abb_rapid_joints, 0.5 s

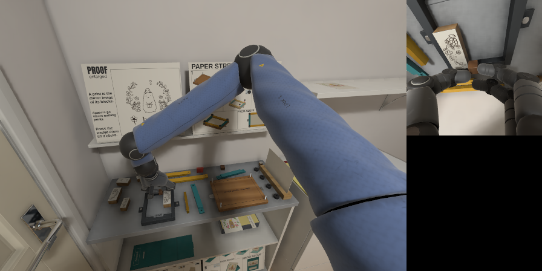R joints 112 10 -121 113 -69 -14 118, 747 18 49, 42 -11 -90, 30 95 3, 6, tips 0 -17 159, 15 15 161, -15 6 158. Torso joints 599. Base. Head -16 28. Camera 145 -27 643, 85 -24 -47, -27 -96 0
MoveAbsJ [112.1,10.4,-120.6,113.0,-68.5,-13.6,118.0], vmax, fine, tool0;
g_MoveTo 5.6;
Set_thumb [0.0,-17.5,159.0];
Set_index [15.2,14.9,161.2];
Set_middle [-15.2,6.5,157.8];
Set_torso [599.0];
Set_base [0.0,0.0,0.0];
Set_head [-15.5,27.8];

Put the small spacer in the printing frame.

MoveAbsJ [111.2,10.5,-121.1,112.7,-68.2,-14.6,117.7], vmax, fine, tool0;
g_MoveTo 0.0;
Set_thumb [0.0,-11.9,155.8];
Set_index [15.2,7.6,157.9];
Set_middle [-15.2,6.7,157.5];
Set_base [0.0,0.1,0.0];
